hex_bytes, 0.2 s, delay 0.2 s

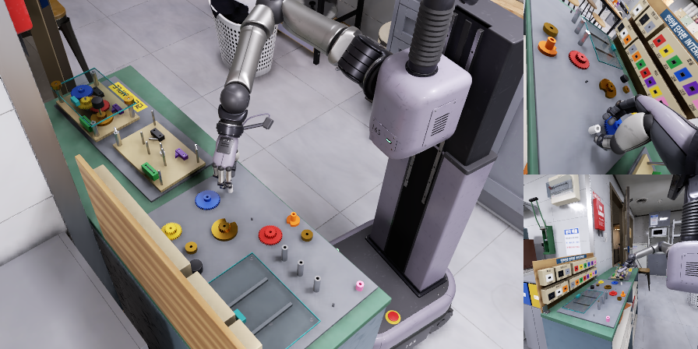R -83 1002 907, 0 100 0, -30 0 -95, 24, tips 12 21 104, 20 57 106, 6 58 105, -8 34 55. Base. Camera 1054, 0 74 68, 100 0 0

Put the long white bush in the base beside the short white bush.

800800800800800800B1C800800800800800800800800800800800800800800800
